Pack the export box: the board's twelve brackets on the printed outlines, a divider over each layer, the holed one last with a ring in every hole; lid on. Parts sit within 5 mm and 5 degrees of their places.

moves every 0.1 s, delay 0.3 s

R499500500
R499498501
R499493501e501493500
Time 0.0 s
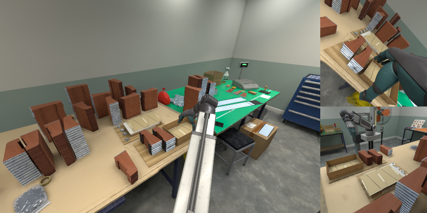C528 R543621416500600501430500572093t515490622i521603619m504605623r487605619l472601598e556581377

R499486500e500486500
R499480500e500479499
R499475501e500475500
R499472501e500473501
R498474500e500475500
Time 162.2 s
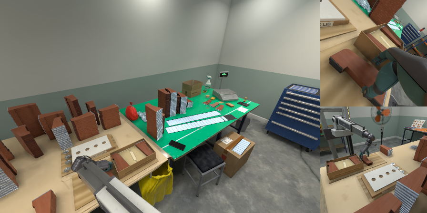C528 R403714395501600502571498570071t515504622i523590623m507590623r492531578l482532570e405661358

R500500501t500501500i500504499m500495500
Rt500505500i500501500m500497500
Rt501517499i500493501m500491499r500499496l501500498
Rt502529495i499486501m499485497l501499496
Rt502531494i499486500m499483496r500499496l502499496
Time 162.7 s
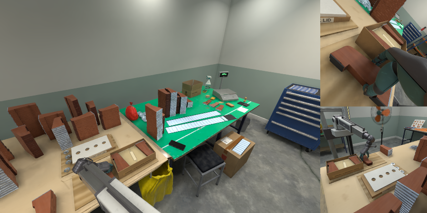C528 R403717396500600502571499570064t515507622i523587623m507585623r492531578l482532570e405662358

Rt502532493i499485500m499481496r500499496l502499496
Rm500481496r500499496l501499496
Rr500499496l501499496
Rr500499496l501499496
R500498501r500499496
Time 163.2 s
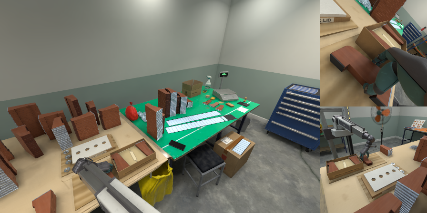C528 R403717396500600502571499570060t515510622i523585623m506584623r492530573l484531564e405662358

R500495501r500499496l500500498
R500485501t501532492r500499496
R501473501
R501460501r500500496l500501499
R503454503
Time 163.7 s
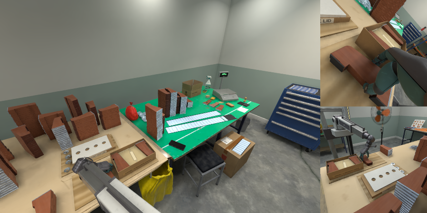C529 R403715396500600502571499570060t515510622i524585623m507584623r492528568l484530559e405660358

R517465513501500498500
R534482525502500497500
R543494532502500497500
R545499534502500497500
R546502534503500497500
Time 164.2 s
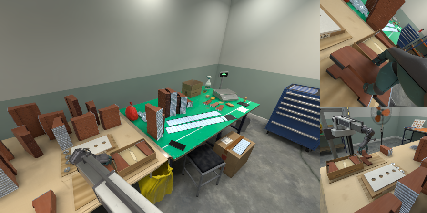C528 R408696399502600502571497570059t515510622i524585623m507584623r492528565l483531557e412645361

R546502534503500496500
R546502534503500496500
R545502534503500496500
R544502533502500497500
R541502531502500497500
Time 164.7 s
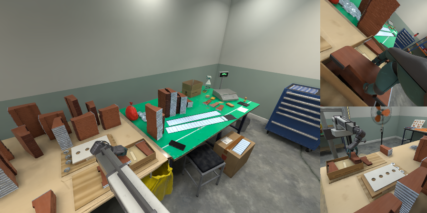C528 R430690415507600506569491572059t515510622i524585623m507584623r492528565l483531557e427641371

R533502524502500497500
R523502517502500498500
R511501509
R503500503
hold
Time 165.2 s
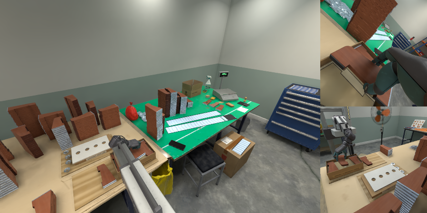C528 R454692433512599510568484571059t515510622i524585623m507584623r492528565l483531557e445644385

hold
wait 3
R499500500
hold
hold
hold
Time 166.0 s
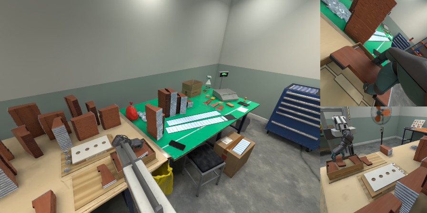C528 R455692434513599511568483571059t515510622i524585623m507584623r492528565l483531557e446644385

R500503500
R499508500501501500500
R499516501
R500522501
R500520501
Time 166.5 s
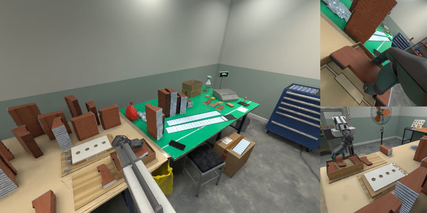C528 R455694434513599511569483571059t515510622i524585623m507584623r492528565l483531557e445646385

R500515500
R500508500
hold
hold
R500500501499499500500t501524495i499490500m500486497
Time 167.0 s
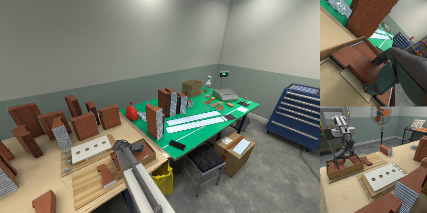C528 R455703434513598512569483570059t515510622i524585623m507584623r492528565l483531557e445653385

Rt500508499i500497500m500495499r500500499
Rt500499500i500501500m500501500r500500501
Rr499500500
R501499501t500499500r500500499
R501497501i500501500m500501500r500500499
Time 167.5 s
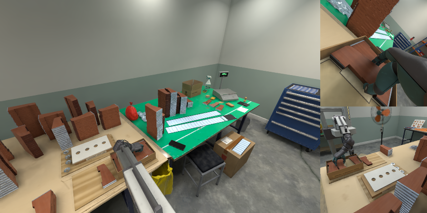C528 R455703434513599511568483571062t515509623i524586623m507586623r492528565l483531557e445654386

R501491501t500497500i500503500m500503500
R501484501t500493500i500507499m500507500r500500503l500500502
R497478498t500493499i500507498m500506500r500501506l500500505
R489476493500501501500t500496499l499501509
R474483482499501502500l500501508
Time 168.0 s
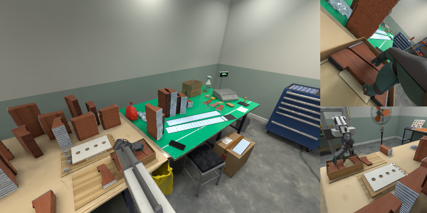C528 R456699434513599511568483571070t515505623i524590623m507589623r492528566l483531558e446650386

R462493472498500503500i500499500r499502506l500501504
R455499468497500503500r499502505l500501502
R454500468497500503500r499501503l500501502
R454500468497500503500r500501502l500501504
R454500467497500503500l500501502
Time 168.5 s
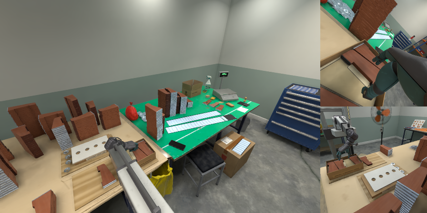C528 R443692425509599509569487571077t515501622i524593622m507593623r492530575l482531566e438643379

R453500467497500504500l500500502
R454501467497499504500
R455505468497499503500
R458512471498500503500l500500501
R471528480498500502500
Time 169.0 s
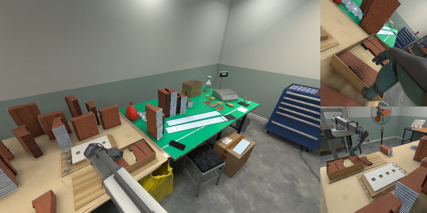C528 R415691404503600504570495572077t515501622i524593622m507593623r492532578l482532570e416641363

R486541490
R496539497499500501500t500501500
R499529500
R500515501
R500505501
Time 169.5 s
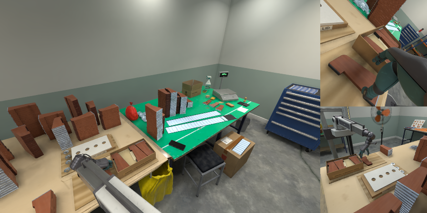C528 R403710395501600502571498570077t515501622i524593622m507593623r492532578l482532570e405655357

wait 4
R501500501
hold
hold
hold
R501509501t500503500i500491501m500497500
